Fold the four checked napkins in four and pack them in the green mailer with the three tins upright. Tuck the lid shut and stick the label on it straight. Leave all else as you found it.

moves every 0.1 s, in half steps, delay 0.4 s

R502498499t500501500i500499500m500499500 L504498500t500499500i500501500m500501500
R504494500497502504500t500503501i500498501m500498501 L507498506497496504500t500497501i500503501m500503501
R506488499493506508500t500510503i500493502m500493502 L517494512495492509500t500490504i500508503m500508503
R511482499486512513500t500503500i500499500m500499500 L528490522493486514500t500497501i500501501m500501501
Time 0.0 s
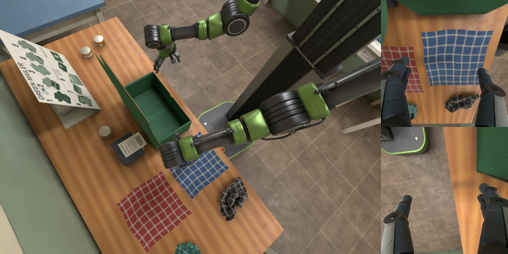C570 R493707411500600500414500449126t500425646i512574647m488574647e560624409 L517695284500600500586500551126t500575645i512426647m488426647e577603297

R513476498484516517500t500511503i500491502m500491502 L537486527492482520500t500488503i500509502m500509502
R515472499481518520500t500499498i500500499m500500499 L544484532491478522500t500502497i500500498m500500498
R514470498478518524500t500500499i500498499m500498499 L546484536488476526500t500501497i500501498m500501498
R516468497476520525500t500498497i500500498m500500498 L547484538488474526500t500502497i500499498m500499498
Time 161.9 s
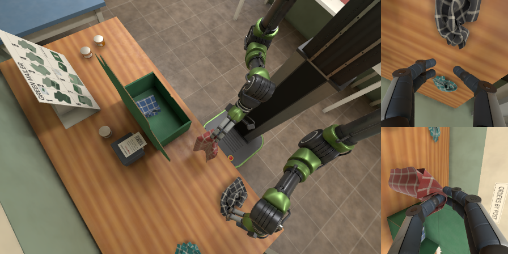C570 R545662296441547434469412465000t500493646i512505648m488505648e595647406 L568695217469595498575523437033t500526646i512476647m488475647e638646285

hold
hold
hold
hold
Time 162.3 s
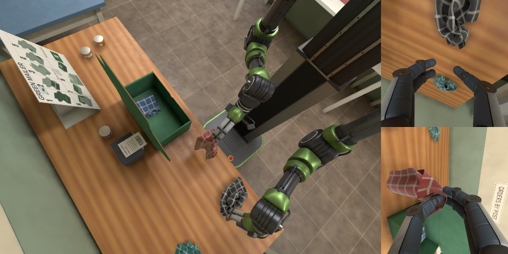C570 R545662296441547434469412465000t500493646i512505648m488505648e595647406 L568695217469595498575523437033t500526646i512476647m488475647e638646285

hold
R491484509499494503500
R481470516499488503500
R470450525497482504500
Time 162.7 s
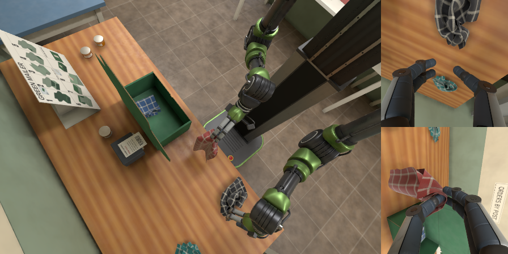C570 R545662296441547434469412465000t500493646i512505648m488505648e595647406 L568695217469595498575523437033t500526646i512476647m488475647e638646285

R463440529498478505500
R456432534496474506500
R453428536497472508500
R449430537495470509500
R447436538495468509500
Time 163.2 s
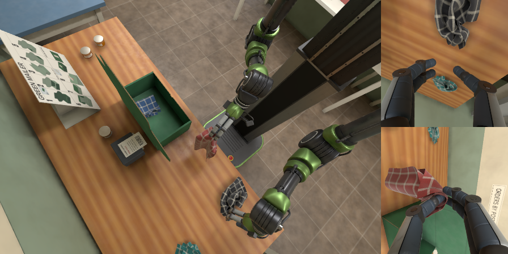C570 R541657299446546430472411464000t500493646i512505648m488505648e597647406 L568695217469595499575523437033t500526646i512476647m488475647e638646285

R444452540495468509500
R441464543497468508500
R439480549499470512500
R434488553502470514500
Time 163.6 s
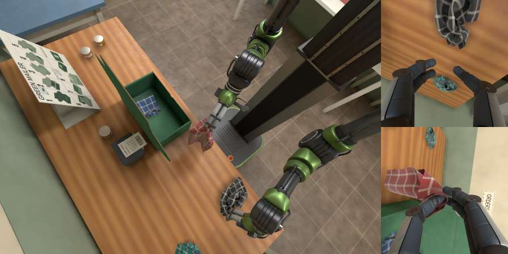C570 R533645304456542421482409462000t500493646i512505648m488505648e600648402 L568695218469595498575523437033t500526646i512476647m488475647e638646285

R429496560503472516500
R423498567504470518500
R418500574504470518500
R414500576504468518500
